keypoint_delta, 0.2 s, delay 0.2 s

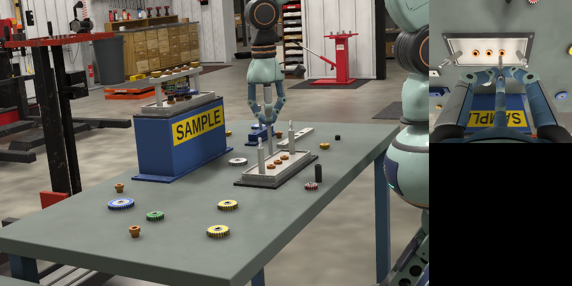R 108 294 1440, 0 100 0, -87 0 -50, 4, tips 0 -10 146, 10 5 146, -8 4 146. Base. Camera 438, -2 23 97, 100 8 0

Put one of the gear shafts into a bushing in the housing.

R500500494496501497503501501t500512493i485492490m516491489 B500500500
